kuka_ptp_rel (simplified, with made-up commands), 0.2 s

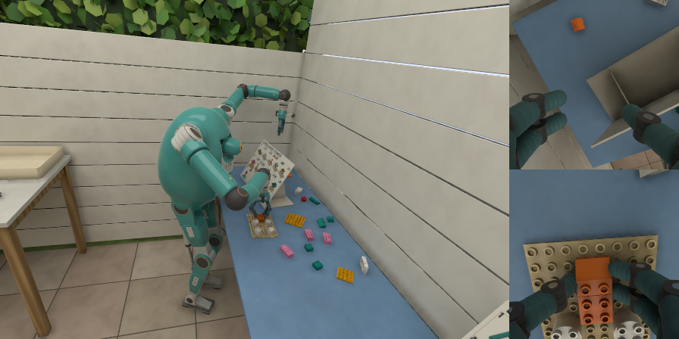R joints 59 36 -72 111 58 -87 63, 339 -62 27, 3 2 -100, 93 36 3, 25, tips 0 -22 145, 12 21 147, -12 21 146. L joints 81 110 -66 109 -70 92 -70, 337 468 333, 0 0 -100, 0 -100 0, 50, tips 0 34 146, 12 -33 147, -12 -33 147. Torso joints 486. Base. Camera 483 -1213 827, -15 89 -42, 97 21 9

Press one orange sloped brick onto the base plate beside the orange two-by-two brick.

R: PTP_REL {A1 0.06, A2 0.09, A3 0.06, A4 0.17, A5 -0.01, A6 0.00, A7 -0.01}
R: GRIP(10.4)
L: PTP_REL {A1 0.06, A2 0.11, A3 0.05, A4 0.09, A5 0.04, A6 0.01, A7 0.02}
L: GRIP(50.7)
